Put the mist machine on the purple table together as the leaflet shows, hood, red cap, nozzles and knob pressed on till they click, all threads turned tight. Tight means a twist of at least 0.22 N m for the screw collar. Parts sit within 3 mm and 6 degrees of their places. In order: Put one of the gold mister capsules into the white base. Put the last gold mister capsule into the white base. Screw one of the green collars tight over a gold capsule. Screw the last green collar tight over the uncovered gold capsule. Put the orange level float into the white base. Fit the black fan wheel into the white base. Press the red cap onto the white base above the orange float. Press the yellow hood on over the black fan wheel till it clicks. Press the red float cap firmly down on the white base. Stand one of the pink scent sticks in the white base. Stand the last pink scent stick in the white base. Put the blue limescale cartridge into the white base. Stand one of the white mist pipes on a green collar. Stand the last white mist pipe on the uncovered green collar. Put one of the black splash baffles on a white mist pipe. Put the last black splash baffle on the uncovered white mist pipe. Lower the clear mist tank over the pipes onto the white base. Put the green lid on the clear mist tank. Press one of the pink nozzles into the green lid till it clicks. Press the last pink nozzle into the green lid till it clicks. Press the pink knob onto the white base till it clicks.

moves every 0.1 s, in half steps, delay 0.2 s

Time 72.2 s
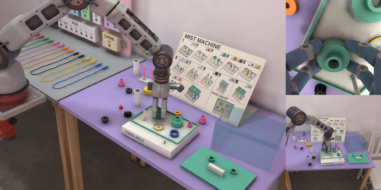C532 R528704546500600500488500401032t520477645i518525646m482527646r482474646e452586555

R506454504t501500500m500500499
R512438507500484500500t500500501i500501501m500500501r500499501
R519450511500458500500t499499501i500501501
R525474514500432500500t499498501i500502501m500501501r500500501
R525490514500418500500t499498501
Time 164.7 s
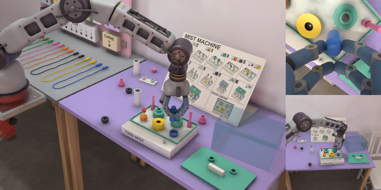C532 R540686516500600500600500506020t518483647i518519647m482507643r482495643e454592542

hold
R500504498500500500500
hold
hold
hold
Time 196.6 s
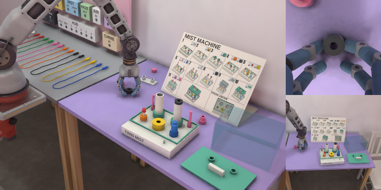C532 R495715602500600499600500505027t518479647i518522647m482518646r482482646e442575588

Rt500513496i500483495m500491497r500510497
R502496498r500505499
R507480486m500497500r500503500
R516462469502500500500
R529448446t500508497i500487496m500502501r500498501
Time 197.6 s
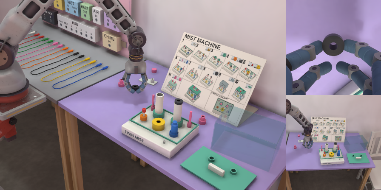C532 R503701587500600501600500504026t518479646i518521646m482512644r482489644e439571578

R545440419
R543440419
R543442421500502500500
R543442421
R545442419
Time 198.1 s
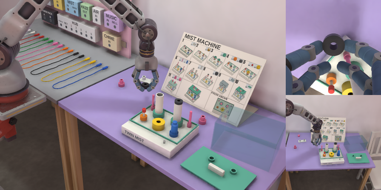C532 R514685566500600500600500504026t518479646i518522647m482513644r482488644e437569567

R543444419
R543458419500502500500
R539480425i500490497m500499500r500501500
R527514450
R513532477t501507499i500489497m500498500
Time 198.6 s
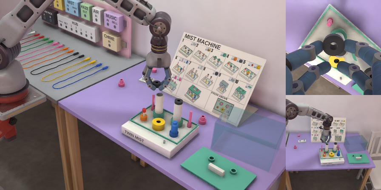C532 R525672546500600501600500502026t518479646i518522647m482513644r482488644e439571558

R504528496t501507498r500502499
hold
hold
R500500500
hold
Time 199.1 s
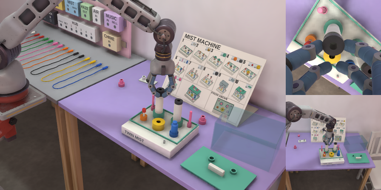C532 R528677541500600500600500502026t519479647i518521647m482511644r482490643e443575554

R500502498498500500500
R500504498
R498506498
R498508498500502502500
R500508500
R500510500
R500508500
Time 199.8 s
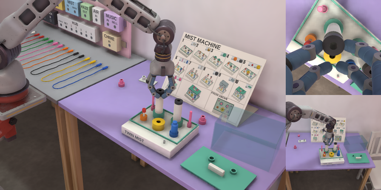C532 R527678541499600500600501502026t519479647i518521647m482511644r482490643e443576554

R500508500
R500506500
hold
hold
Rt499507498i501489497
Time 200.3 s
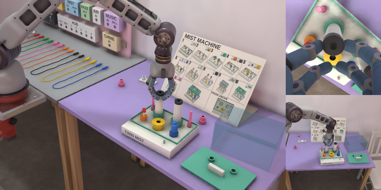C532 R528680541499600500600501501026t519479647i518521647m482511644r482490643e444576554

Rt500503499i500495499
R500502500t501500500i500500501
Rt501499500i500501500m500501500r500499500
Rt500499500
Ri500501499m500502500r500498500
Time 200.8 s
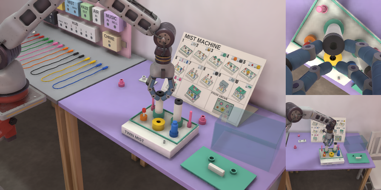C532 R527680541499600500600501501027t519479647i518522647m482511644r482490643e444577554

Rt500498499i500501499m500503500r500497500
Rt500495500i500505500m500507501r500493501
Rt500494500i500506500m500512502r500487502
Rt499496500i500504500m500512502r500487502
Rt499499500i500501500r500490502
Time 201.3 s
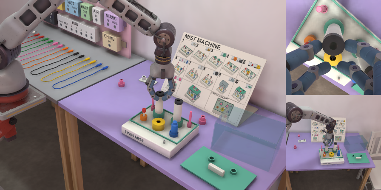C532 R527681541499600500600501501031t519477646i518524646m482513644r482488643e444577554

R500486500m500505501
R500464500r500497501
R500444500
R502436500m500501500
R500452500
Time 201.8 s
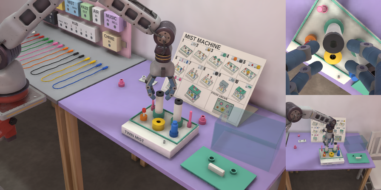C532 R527677541499600500600501501039t518472646i518528647m482526646r482474646e443576554

R500474500
hold
hold
R500502500
B500497500
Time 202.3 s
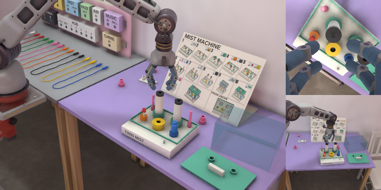C532 R528668541499600500600501501039t518472646i518528647m482527646r482473646e441573555

B500488500
B500474501
B500461501
B500450501
B500442501
B499435501
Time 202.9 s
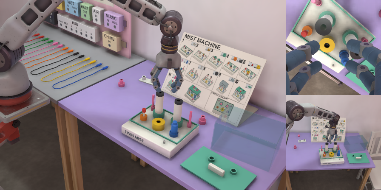C532 R534668535499600500600501501039t518472646i518528647m482527646r482473646e447573549

B499431501
B500430501
B500432502
B499437502
B499444501
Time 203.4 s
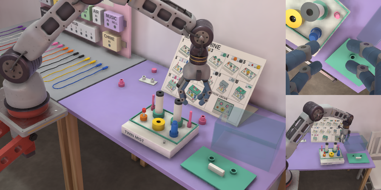C532 R558668514499600500600501502039t518472646i518528647m482527646r482473646e471573528

B500453500
B500464500
B499476501
B499489501
hold
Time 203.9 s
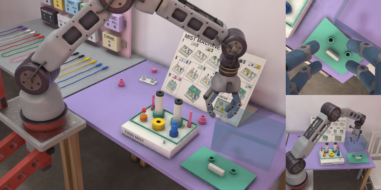C532 R578668496499600500600501502039t518472646i518528647m482527646r482473646e491573510

hold
hold
hold
hold
R527512513500472500500t500499500i500501500m500501500r500499500
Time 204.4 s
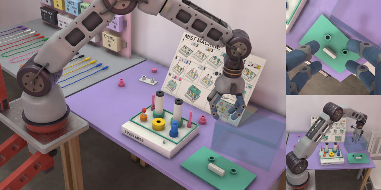C532 R579668495499600500600501502039t518472646i518528647m482527646r482473646e492573508

R554524527500444500500
R574534538502422500500r500499500
R578532540502416500500
R584538541502412500500
R582538539500414498500
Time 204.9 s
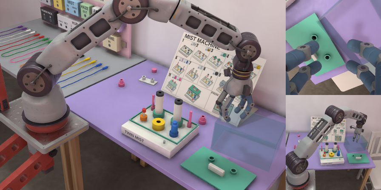C532 R590672500499600500591501541041t518472646i518528647m482528646r482472646e500580510

R572532534502424498500
R556524529502440498500
R533514516500464498500
R512506507
hold
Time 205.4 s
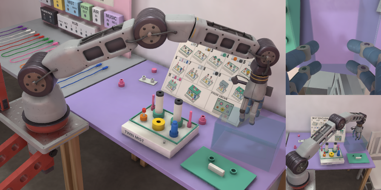C532 R608680509500600500548500588041t518472646i518528647m482528646r482472646e514602514

hold
Rt500496501i500504501m500504501r500496501
Rt500477502i500523502m500523502r500477502
Rt500451496i500549496m500550496r500450496
Rt500439483i500560486m500564484r500438485
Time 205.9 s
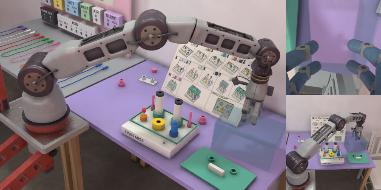C532 R608681509500600500546500589045t518469647i518530647m482530647r482470647e515603514

Rt500452480i500553480m500553480r500447480
Rt500474484m500530483
Rt500489492i500514490
Rt500493494
hold
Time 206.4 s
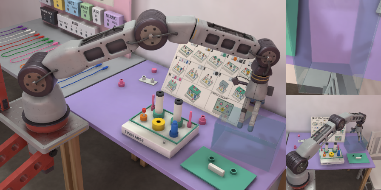C532 R608681509500600500546500589126t518408635i518600631m482600631r482400631e515603514

Rt500498497
hold
R502504498500502500500t500502502i500496503m500496503r500504502
R506512492500506500500t500507506i500492505m500492505r500508505
R509520489502510502500t500510508i500489507m500489507r500511506
R509524489502510502500t500507506i500495503m500495503r500505503
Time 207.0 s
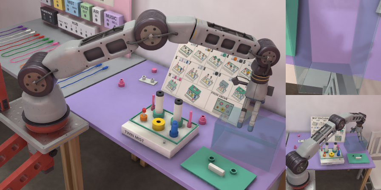C532 R608681509500600500547500588126t518400628i518601629m482600630r482399630e515603514

R506528494500510500500t500505504i500496502m500496502r500505503
R502528496t501500500i500501499m500497501r500501500
R500526500t500506503i500491505m500487507r500510506
R500522500t500501501i500497502m500499501r500502501
R500512500t500504503i500495504m500498502r500504503
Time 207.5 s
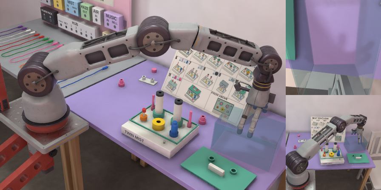C532 R610687507500600500553500585126t518410636i518592635m482590636r482409635e517608513

R500506500t500505504i500495504m500498502r500504503
Rt500509506i500491506m500492505r500508506
Rt500511507i500489507m500489507r500510507
Rt500510506i500489506m500490506r500511506
Rt500506502i500486505m500487505r500513505
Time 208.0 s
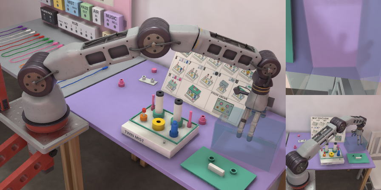C532 R610690507500600500553500585126t518417641i518584641m482583641r482416641e518609513

Rt500517505i500469508m500469508r500530508
R500498500t500529506i500453507m500453507r500546507
R500476500i500455507r500546508
R498446500m500457507
R492416502i500458507
R486402505
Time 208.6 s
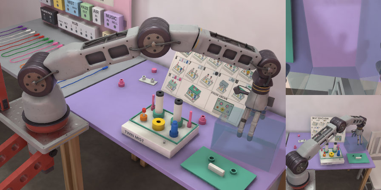C532 R610689507500600500553500585126t518421643i518576644m482576644r482421643e517609513

R476396509
R465400512
R451408517500502502500
R441416519502502502500t500521506i500470507m500470507r500534508
R431426524502504502500t500514505i500481506m500481506r500524507
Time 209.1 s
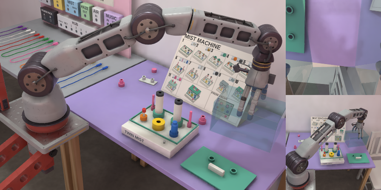C532 R605666509500600500553500585126t518421643i518576644m482576644r482421643e511596514

R421436524502504500500t500509504i500487505m500487505r500517506
R413450529502504502500t500506503i500490504m500491504r500512505
R407460529502504502500t500509504i500487505m500487505r500515506
R406470531502504502500t500520506i500470508m500470508r500531508
R402474532502504500500t500529507i500457508m500457508r500545508
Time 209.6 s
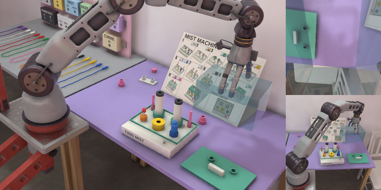C532 R587648515500600501556499583126t518421643i518579643m482579643r482421643e494573517

R404480531502504502500i500456508m500456508r500545508
R402480532502504502500m500456507
R404482533502504502500i500456507
R402482534504504502500
R404490533504504502500
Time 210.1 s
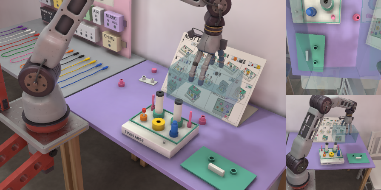C532 R563643523500600503559498581126t518423644i518578643m482577643r482422643e472557520

R404502531502504502500
R415530527
R431558522502502502500t500524507i500463508m500463508r500539508
R457582514502502502500t500516505i500476507m500476507r500526507
R478592507t500511504i500483506m500483506r500518506
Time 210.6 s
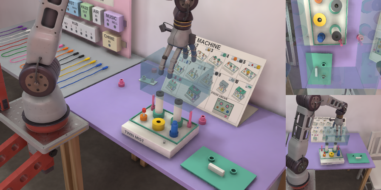C532 R539643531500600505562496579126t518422643i518577643m482577643r482422643e451547522

R494600502t500508503i500488504m500488504r500513505
R498598500t500516505i500476507m500476507r500526508
R498584500t500528507i500459508m500459508r500543508
R498560500t500529507i500457508m500457508r500545508
R500530500i500457508r500545508
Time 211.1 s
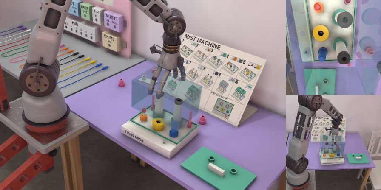C532 R533667533499600506562496578126t518421643i518578643m482578643r482421642e457550523

hold
R500498498t500523506i500463508m500463508r500538508
Rt500524506i500461508m500461508r500539508
Rt500526507i500459508m500459508r500541508
R500502500t500518506i500471508m500471508r500529508
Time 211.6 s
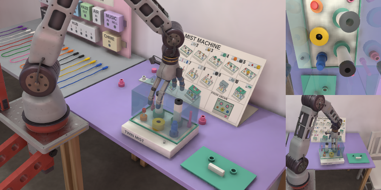C532 R533675532499600506562496578126t518422643i518578643m482578643r482422643e462552523

R500510502t500510504i500484506m500484506r500517506
R500514502t500506502i500490504m500490504r500511504
R500510500t500515505i500477507m500477507r500524507
R500506496t500527507i500459508m500459508r500542508
R499502490t500529507i500456508m500456508r500545508
R499502490498500500500
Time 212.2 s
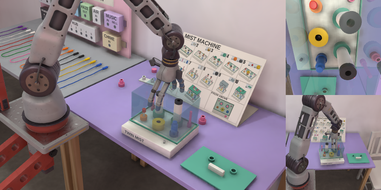C532 R533678533499600506562496578126t518422643i518579643m482579643r482421643e463552523

R500502496496500500500
R502506504494500500500t500524506i500463508m500463508r500538508
R502506506494500500500t500527507i500458508m500458508r500542508
R500508508494500500500
R500508508494500500500
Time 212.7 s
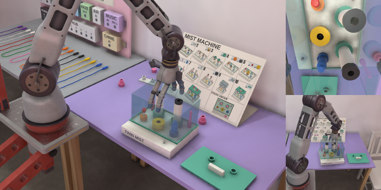C532 R533679532499600504562498578126t518423643i518578643m482578643r482422643e464553523

R500506506t500520506i500469508m500469508r500531508
Rt500512504i500480506m500480506r500520506
R502502502t500508503i500487505m500487505r500513505
Rt500516505i500476507m500475507r500526507
Rt500528507i500459508m500459508r500543508
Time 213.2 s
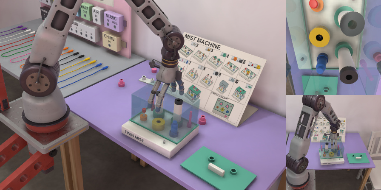C532 R533680533499600500562501578126t518421643i518578643m482578643r482421642e465553525

R502504500t500521507i500469508m500468508r500533509
R502502500t500506503i500490504m500490504r500510504
Rt500499500i500501500m500501500r500499500
Rt500499499i500502499m500502499r500499499
Rt500499499r500499499
Ri500501499m500501499
Rt500498499i500502499m500502499r500498499
Rt500498499
R500480502i500501499m500501499r500499499
R500448500i500499500m500499500
R509422485t500498498i500500501m500501500r500499499
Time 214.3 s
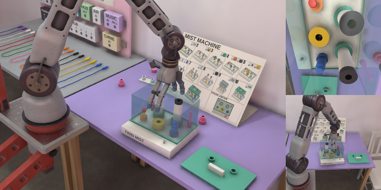C532 R533680533499600500562501578126t518417641i518582641m482582641r482417640e465553525

R526420461t500498499i500502500r500498500
R542446436i500503499m500503499
R555484415500502500500r500500501
R563514402500504500500t500502502i500497502m500499501r500500501
R564524398498504500500t500506504i500493505m500495504r500504503
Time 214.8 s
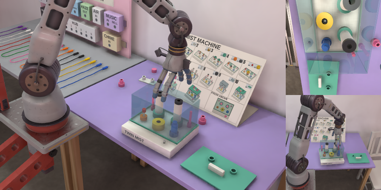C532 R539664524499600500562501578126t518415639i518583641m482583641r482415640e459551522

R567524400498504498500t500509506i500490506m500491506r500507505
R567524400t500510505i500488504m500489505r500510506
R565530400500504498500t500510503i500488502m500488503r500512504
R561542404t500508501i500489500m500488501r500512502
R557558413500504498500i500490500m500490500r500512501
